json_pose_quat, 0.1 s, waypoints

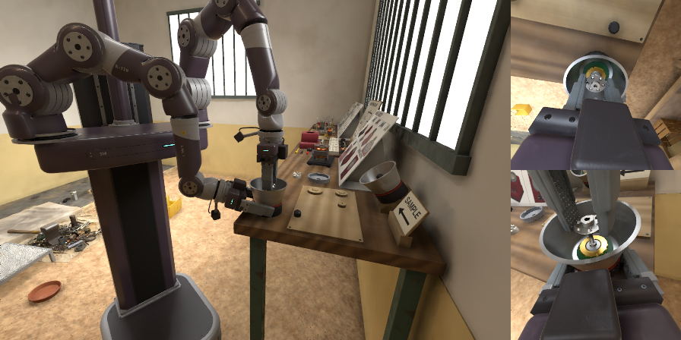R 358 262 22, 53 78 -33, 83 -56 0, 84. L 363 268 89, 0 0 -100, 51 -86 -1, 37. Base. Camera 808 -161 332, -73 61 -31, 64 77 0
{"right": {"position": [0.358, 0.262, 0.022], "rotation": [0.270, -0.721, -0.382, -0.512], "gripper": 0.084}, "left": {"position": [0.363, 0.268, 0.089], "rotation": [0.003, -0.965, -0.263, 0.002], "gripper": 0.037}, "base": [0.000, 0.000, 0.000]}

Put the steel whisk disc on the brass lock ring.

{"right": {"rotation": [0.271, -0.721, -0.386, -0.508], "gripper": 0.074}, "left": {"position": [0.360, 0.264, 0.081], "rotation": [0.000, -0.966, -0.258, 0.002], "gripper": 0.000}, "base": [0.000, 0.000, -0.001]}
